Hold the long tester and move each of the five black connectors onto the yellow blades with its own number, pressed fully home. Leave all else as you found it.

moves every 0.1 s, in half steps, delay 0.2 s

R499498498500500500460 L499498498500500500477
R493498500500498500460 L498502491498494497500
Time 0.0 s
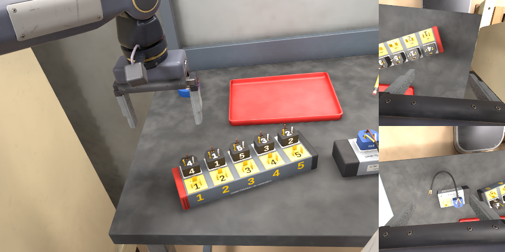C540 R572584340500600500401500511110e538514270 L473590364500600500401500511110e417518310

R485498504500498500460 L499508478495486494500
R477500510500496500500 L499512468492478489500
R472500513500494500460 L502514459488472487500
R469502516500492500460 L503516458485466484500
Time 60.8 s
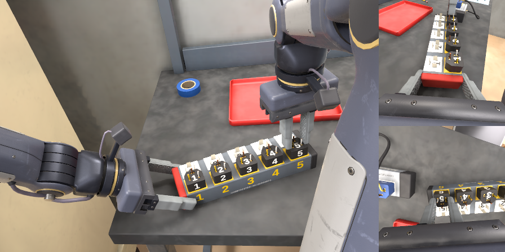C540 R530606357500600499403500475024e530515286 L479616348580557521525500403075e396519310

hold
hold
R499514498500500500500 L500492503
R499486498 L497482502
R499454498500500500540 L494464499
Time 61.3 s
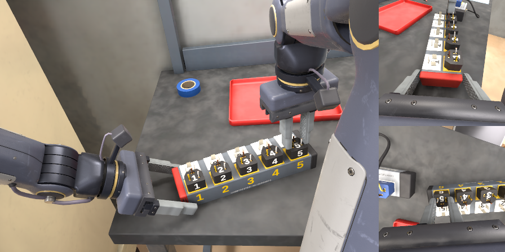C540 R530606357500600500403500475024e530515286 L479617347579557521525500403087e396519310

R499424498503500500540 L489444496
R498416497503500500540 L484428492500500500513
R500420497500500500540 L481420492
R500434500500500500540 L481426494
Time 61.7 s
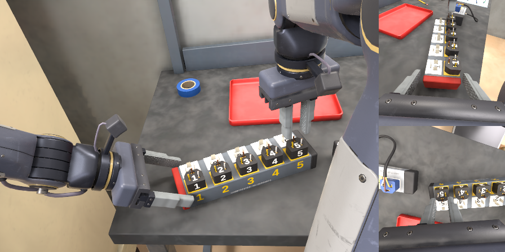C540 R529595357500600500403500474023e531514281 L477609348579557521525500403087e391516299

R499452498500500500536 L481440494
R499468498 L484460495
L492480496
hold
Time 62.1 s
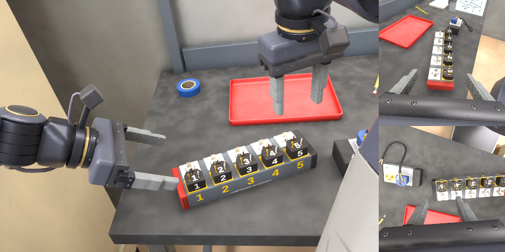C540 R529584357500600500403500474063e531514279 L474596347579557521525500403100e387514288

hold
hold
hold
hold
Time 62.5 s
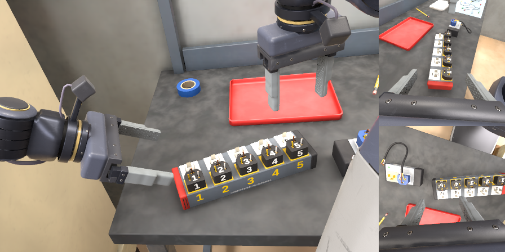C540 R529582357500600500403500474070e531514279 L473593346579557521525500403100e386514285

L499500498
hold
hold
hold
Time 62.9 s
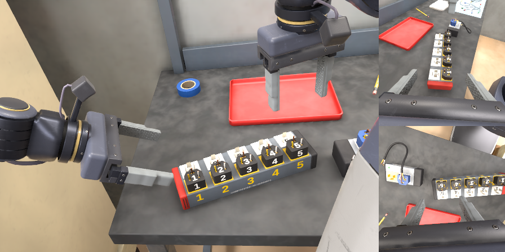C540 R529582357500600500403500474070e531514279 L473593346579557521525500403100e386514285

hold
hold
hold
hold
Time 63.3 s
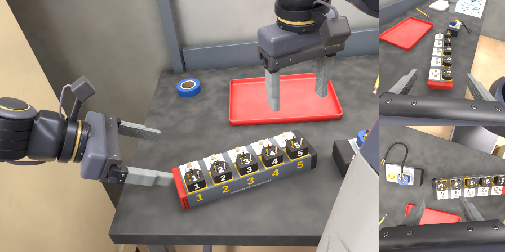C540 R529582357500600500403500474070e531514279 L473593346579557521525500403100e386514285

done
